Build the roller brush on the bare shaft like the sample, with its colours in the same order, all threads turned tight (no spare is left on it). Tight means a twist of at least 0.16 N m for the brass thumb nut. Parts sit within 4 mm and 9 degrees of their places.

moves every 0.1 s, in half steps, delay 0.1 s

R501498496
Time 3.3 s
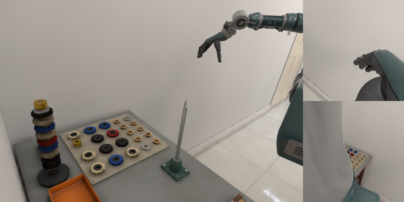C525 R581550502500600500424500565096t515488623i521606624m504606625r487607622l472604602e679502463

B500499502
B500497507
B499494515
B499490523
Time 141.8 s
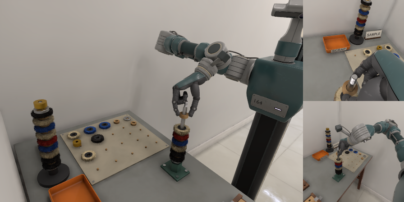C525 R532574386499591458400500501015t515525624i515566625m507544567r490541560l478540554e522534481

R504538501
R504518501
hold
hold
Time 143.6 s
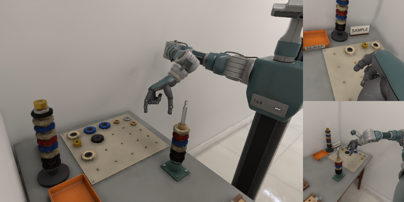C525 R512585410500591458400500501052t515501625i515592626m507544573r490541563l479539558e534548513

R416538557
R415538559
R415538559r500499501
R418538558
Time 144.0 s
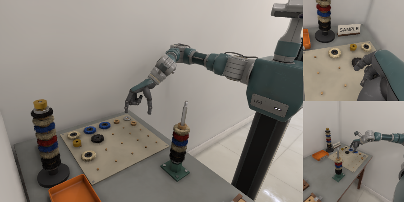C525 R491595425500591458400500501053t515500625i515593625m507544574r490541565l479539559e543552523

R418538558
R416538557
R416538557
R418538558
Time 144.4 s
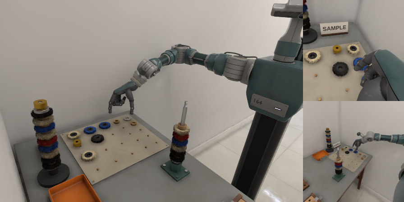C525 R472603437500591458400500501053t515500625i515593625m507544574r490540566l479539559e545553526

R420540556
R433552547
R448562536
R472558522
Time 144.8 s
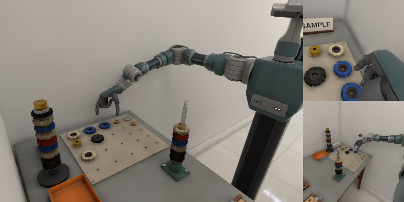C525 R455614448500591458400500500053t515500625i515593625m507544574r490540566l479539559e542554523

R492544508
R502522500
hold
hold
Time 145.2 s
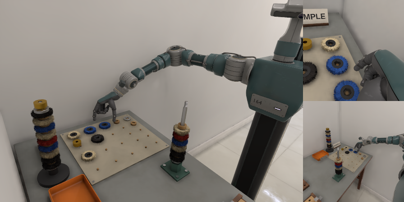C525 R452622450500591458400500501053t515500625i515593625m507544574r490540566l479539559e540555520

R504510499t500502500i500498500
R502522499t500504500i500495500
R503528497
R503526497t500504500i500495500
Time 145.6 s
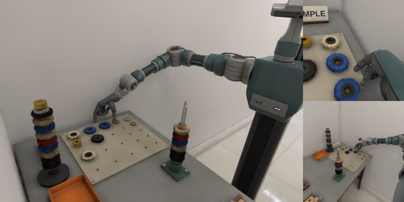C525 R452625450500591458400500501050t515502625i515591625m507544574r490540566l479539559e539556520

R504520499t500504500
R504512501t500502500i500497500
Rt500507500i500493500m500500498r500500498l500501499
Rt499500500i500499500m499500500r500500501l500500501
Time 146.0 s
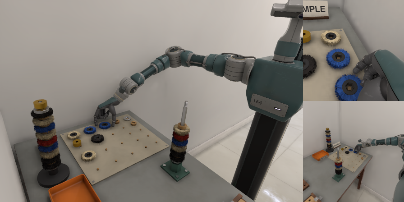C525 R452629450500591458400500501044t516506625i515586625m507544574r490540566l479539559e538556518

Rt499504500i500496500r499500500l501500500
Rt499508500i500494500m500500497r500500497l501500497
Rt499507500i500493500r500500497l501500497
Rt499508499i500493499r500500497
R504500499502498500500t500508499i501492499m500500497r500500497l500500498
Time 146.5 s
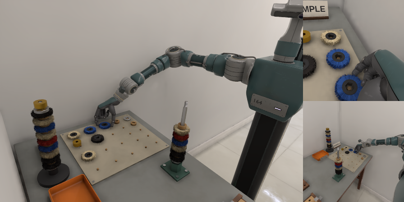C525 R452629450500591458400500501036t516511625i515580626m506544571r490540563l479539557e538556518

Rt500508499m500500497l500500498
R502500499500500500500t500508499i501492499m500500497r500500497l500501498
Rm500500497r500501497l501501498
hold
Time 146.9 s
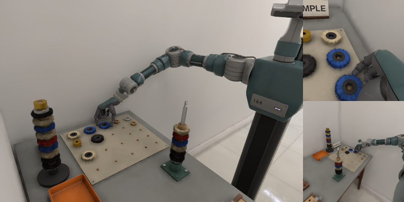C525 R452629450500591458400500500034t516512624i516579625m506544567r490540559l479540554e538556518

R504500499m500500497l500501498
R504498499
R504486499i500492500m500501498r499501499
R504470499
R505442495500502500500
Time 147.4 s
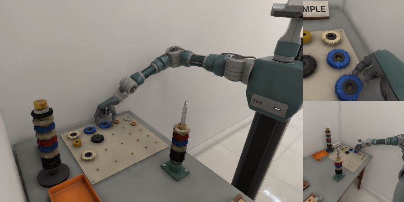C525 R452628450500591458400500500035t516512624i515579625m506544563r490541557l479541552e538556519

R511420490t500508500r500502499
R529410476
R546412466
R559422453
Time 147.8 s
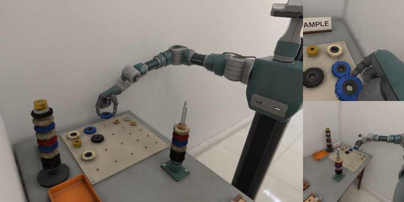C525 R456611447500591458400500501035t516512624i515579626m506545563r490543557l478541552e542554522

R567432447
R572436442
R574438442
R574438442
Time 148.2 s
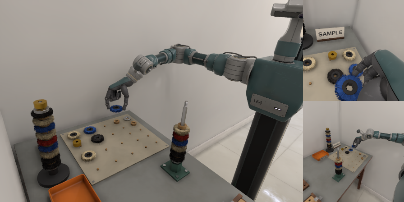C525 R471596435499591458400500502035t516512624i515579626m506545563r490543557l478541552e544553524

R572438442
R572440442
R572438444
R574438444e477482469
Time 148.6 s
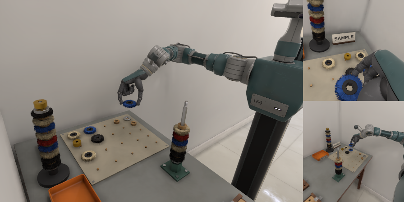C525 R486583423499591458400500502035t516512624i515579626m506545563r490543557l478541552e541552521

R574438442e471478466
R572438442e468474457
R572440442
R574440442
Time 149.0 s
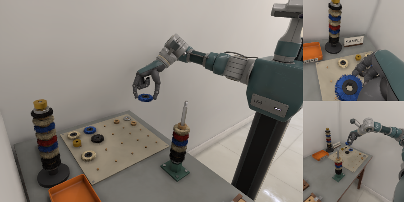C525 R500571413499591458400500501035t516512624i515579626m506545563r490543557l478541552e534547513

R576442443
R577450439
R582462436e472456423
R582478438e479456420
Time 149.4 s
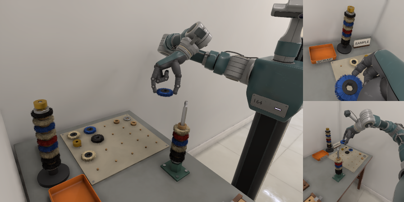C525 R518558398499591458400500501035t516512624i515579626m506545563r490543557l478541552e526539498

R576490443e484464426
R558500457
R540504471
R520502486
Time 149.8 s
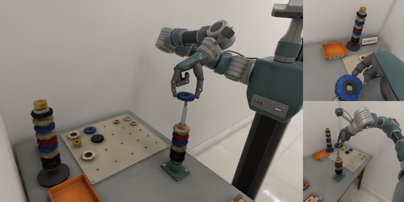C525 R532557387499591458400500501035t516512624i515579626m506545563r490543557l478541552e523531481

R507500496
hold
hold
R498498501
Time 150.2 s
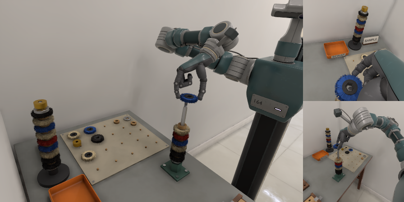C525 R533557386499591458400500501035t516512624i515579626m506545563r490543557l478541552e522530478

R493500504
R495502503
R500506500
R502516499
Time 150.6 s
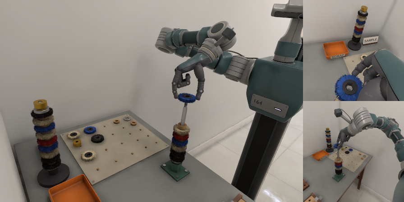C525 R532557387500591458400500501035t516512624i515579626m506545563r490543557l478541552e522531479

R504524499
R504528501
R502530500
R502530500
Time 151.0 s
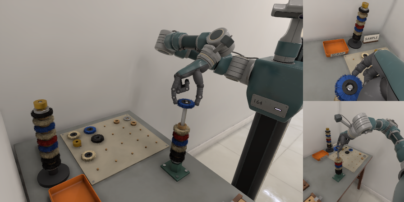C525 R532563387499591458400500501035t516512624i515579626m506545563r490543557l478541552e522533479

R504534499
R504548499
R504562501
R502558500
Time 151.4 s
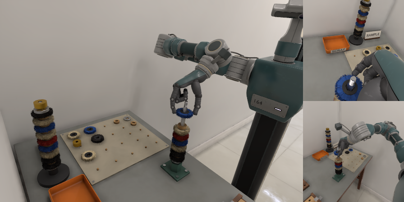C525 R532572387499591458400500501035t515512624i515579626m506545563r490543557l478541552e521537479

R502544500
R504524499
Re500496506
hold
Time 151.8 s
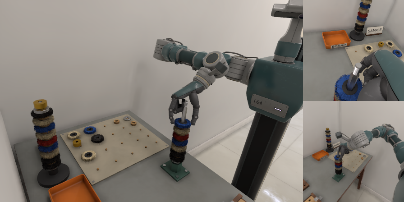C525 R532580387499591458400500501035t515512624i515579626m506545563r490543557l478541552e520542480

hold
Rt500506499i500494499
R502498500t500502500i500498500
Rt500499500i500501500
R502498499t500499500i500501500
Rt500498500i500502500
R503498503t500498500i500502500
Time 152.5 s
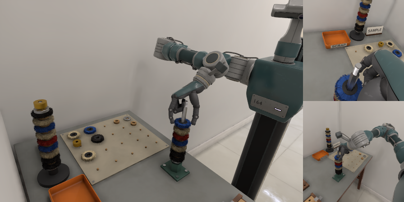C525 R532580387499591458400500501037t515510624i515580626m506545563r490543557l478541552e520541480

R501494519t500495500i500507500m500500502r500499501l500500501
R497490538t500495500i500508500m500499505r500498503
R479490559m500500506r500499503l500498505
R457496574i500502500m500500506r500499506
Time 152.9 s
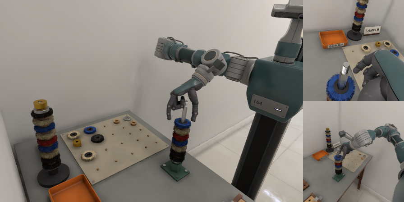C525 R531579392499591458400500501046t515505624i515588626m506544567r490541559l478541553e522541485

R447508581m500500505r500499505l500500503
R442520582m500499504r500499505l500500503
R444532583r500500502l501500502
R449544582m500500502r500500502
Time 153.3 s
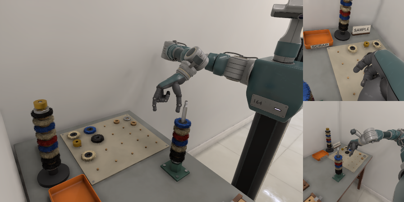C525 R518582410500591458400500501047t515504624i515589626m506543573r490540565l478539558e531548509

R451548580l501500501
R449548580
R449548580
R451550580
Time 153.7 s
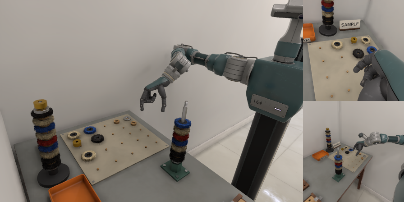C525 R506593428500591458400500501047t515504624i515589626m506544574r490540566l479539559e547553528

R451550580500500500500
R449548580e558506533
R449550580e547506526
R452552577500500502500e536502519
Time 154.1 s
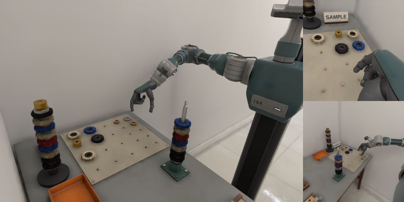C525 R495604446500591458400501501047t515504624i515589626m506544574r490540566l479539559e561555537

R461560564e520498509
R474568547e507496504
R485560525e495498497
R496544509500500500500e491504494
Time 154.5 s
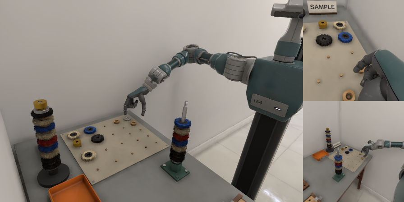C525 R487618459500591458400500500047t515504624i515589626m506544574r490540566l479539559e566554539

R502522500e495504497
Re496496499
hold
hold
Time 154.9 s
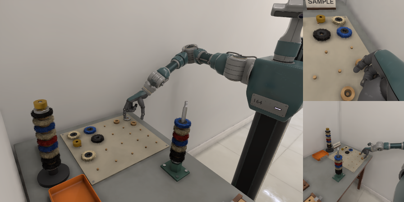C525 R486622459500591458400500500047t515504624i515589626m506544574r490540566l479539559e564555539

R500510498t500503500i500498500
R502524500t500509500i500493500
R502530500t500512500i500489500
R504530499t500511500i500489500
